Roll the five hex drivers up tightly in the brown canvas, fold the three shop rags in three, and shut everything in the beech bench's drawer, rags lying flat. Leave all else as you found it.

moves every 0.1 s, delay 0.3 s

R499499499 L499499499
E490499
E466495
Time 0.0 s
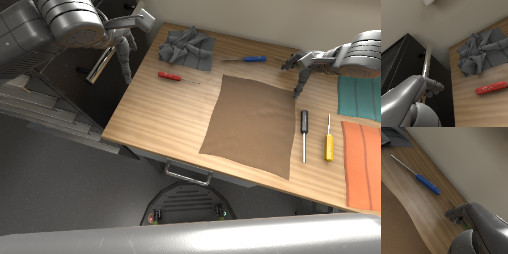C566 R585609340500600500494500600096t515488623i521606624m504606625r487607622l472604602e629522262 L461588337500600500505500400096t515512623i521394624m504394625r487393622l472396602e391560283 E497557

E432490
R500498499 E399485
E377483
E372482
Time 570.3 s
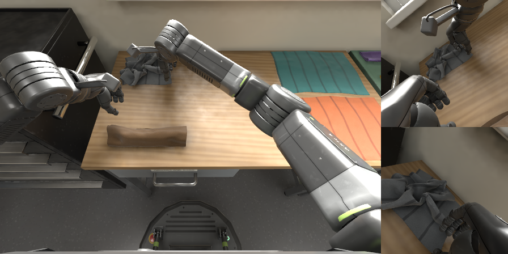C560 R478612372495600500474498597030t515524624i521569625m504570625r488570622l472572609e552577303 L448597324507600500500500400030t515476624i521431625m504431625r488430621l473428610e380579264 E500552

R500504502e498498500
R500504501
R500504501
R501505501
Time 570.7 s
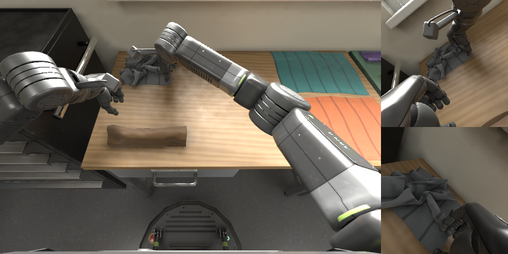C560 R478614373496600500474499597030t515524624i521569625m504570625r488570622l472572609e551576304 L448598324507600500500500400030t515476624i521431625m504431625r488430621l473428610e380579264 E500552

R501504501e499497501
R501504501e500495502
R501504501e499496502
R501504500e499497501
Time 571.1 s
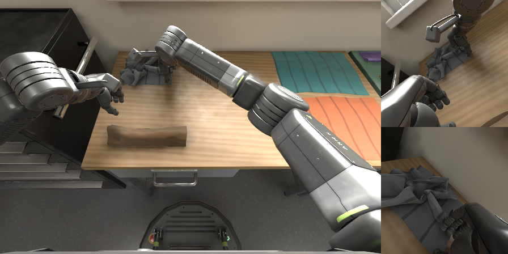C560 R477617374496600500474499597030t515524624i521569625m504570625r488570622l472572609e550576304 L448598324507600500500500400030t515476624i521431625m504431625r488430621l473428610e380579264 E500552

R500503500e499496501
Re499496502
R501501499
R501500499
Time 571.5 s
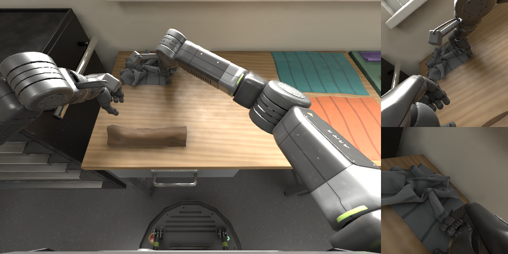C560 R477619374496600500474499597030t515524624i521569625m504570625r488570622l472572609e551575304 L448598324507600500500500400030t515476624i521431625m504431625r488430621l473428610e380579264 E500552

Rr500499500l500499500
Rt500504500i500498500m500499500r500495500l500494500
Rt500508499i500496500m500498500
R501500499r500496500
R501501499m500498500r500497500l500497500
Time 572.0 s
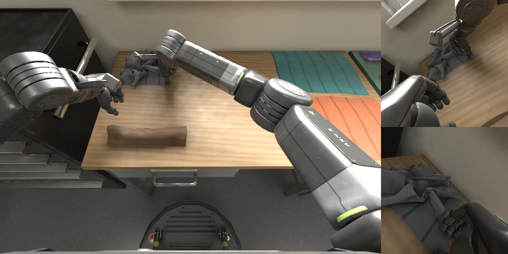C560 R477619374496600501474498597030t515524624i521569625m504569625r488569622l472571609e551574304 L448598324507600500500500400030t515476624i521431625m504431625r488430621l473428610e380579265 E500552

Rt500501500m500498500r500497500
R501502499t500499501l500498500
Rt500498501r500498500
Rl500499500
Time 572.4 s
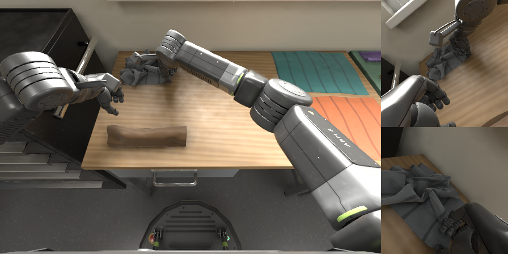C560 R477619375496600501474498597020t515532623i521565625m504567625r488563622l472565609e551574304 L448598324507600500500500400030t515476624i521431625m504431625r488430621l473428610e380579265 E500552

Rr500498500l500498500
hold
Rt500497500
R501502498m500500501r500502500l500502500
R501502497t500497501r500504500l500504500
Rm500500501r500505500l501505500
R502502497500500500500t500501501i500499501m500499501r500502500l501502500
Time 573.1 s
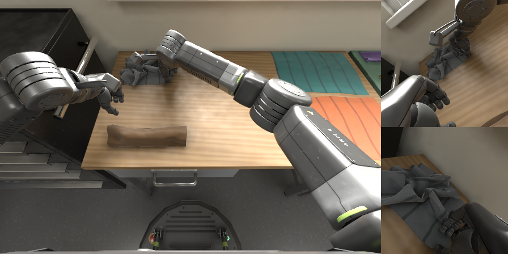C560 R477619375496600501474498597021t515530624i521565625m504566624r488560622l472562609e551574305 L448598324507600500500500400030t515476624i521431625m504431625r488430621l473428610e380579265 E500552

R502502496t500503499i500499500r500497500l500497500
R502502496500500500500t501514496i499492498m500496499r500495500l500495500
R502502497t502524492i499487496m500493498
R502502497t503527488i499485494m500492497
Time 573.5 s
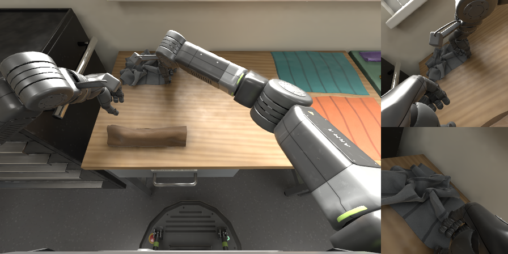C560 R477619374496600501474498596020t515530624i521565626m504566625r488564622l473566609e551575304 L448598324507600500500500400030t515476624i521431625m504431625r488430621l473428610e380579265 E500552

R502501497t503521490i500488495m500493498r500498500l500498500
R502501497501500500500i500487495r500498500l500498500
R502500498t502514493r500498500l500498500
R502499499t502512494i499487495m500496499r500498500l500498500
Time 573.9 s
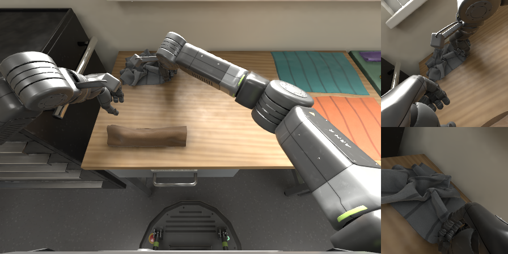C560 R477620373496600501474498596000t516546619i520558624m504560623r488560622l473562609e552575304 L448598324507600500500500400030t515476624i521431625m504431625r488430621l473428610e380579265 E500552

Rt501508497i499489496r500497500l500497500
Rt501502500i499493498m500498500
Rt500500501i499494498
Rt500497502i499495499m501499501r500499500l500499500
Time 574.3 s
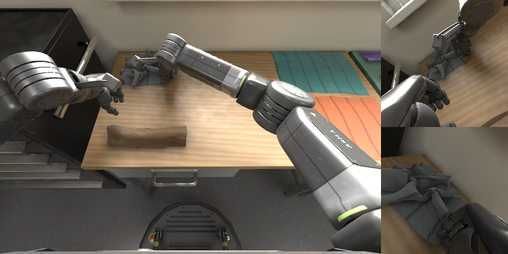C560 R478620373496600502474497596000t516553617i521556623m504557623r488557622l472559609e553575304 L448598324507600500500500400030t515476624i521431625m504431625r488430621l473428610e380579265 E500552

Rt500494503i500496499m501500501r500499500l500499500
Rt500492504i500497500m500501501
Rt500492504i500498500r500499500l500499500
Rt500494502r500499500
Rt501505498i499494498m500498499r500498500l500498500
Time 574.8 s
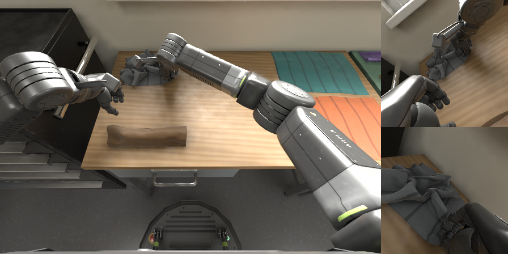C560 R478619373496600502474497596000t515549619i521557625m504557624r488555622l472556609e553575304 L448598324507600500500500400030t515476624i521431625m504431625r488430621l473428610e380579265 E500552

Rt502513495i499491497m500496499
hold
hold
Ri500492497m501497499r500499500
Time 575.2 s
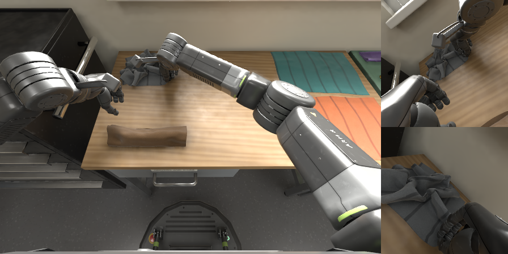C560 R478619373496600502474497596000t515544622i521555625m504556624r488553622l472555609e553575304 L448598324507600500500500400030t515476624i521431625m504431625r488430621l473428610e380579265 E500552

Rt503510496l500499500
hold
R501499498m500497499
R502498498i499491497
R505496498t502510496
R507494498m500497499r500499500
R511493498500501501500t502510496m500497499l500499500
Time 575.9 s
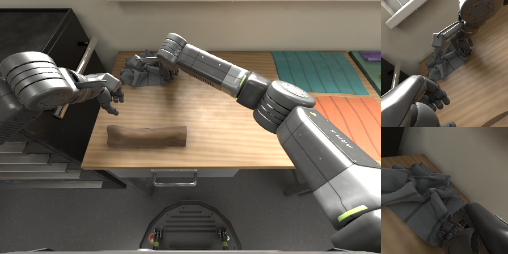C560 R478619373496600502474497596000t515548621i522555625m504555624r488551622l472553609e553575304 L448598324507600500500500400030t515476624i521431625m504431625r488430621l473428610e380579265 E500552

R515493497i498490496
R519495496500501500500t503510496m500497499r500499500
R523497496500502500500
R525498496501503501500
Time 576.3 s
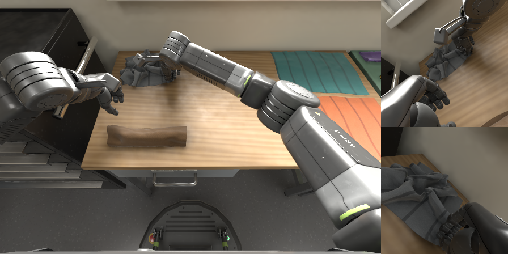C560 R481617372496600502474497597000t514549621i522555625m504553624r488551622l472553609e558575304 L448598324507600500500500400030t515476624i521431625m504431625r488430621l473428610e380579264 E500552

R526499495i500489496
R526499495501502500500e524501497
R526499495500503500500l500499500
R526498495500503501500m500497499
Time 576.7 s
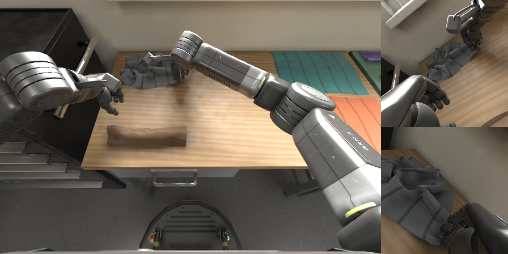C560 R489617371495600503477496597000t514549621i520555625m504553624r488550622l472552609e565577303 L448598324507600500500500400030t515476624i521431625m504431625r488430621l473428610e380579264 E500552

R526499495500502501500
R526499495501502500500t503510496r500499500
R526499495501503500500
R521499496m501497499
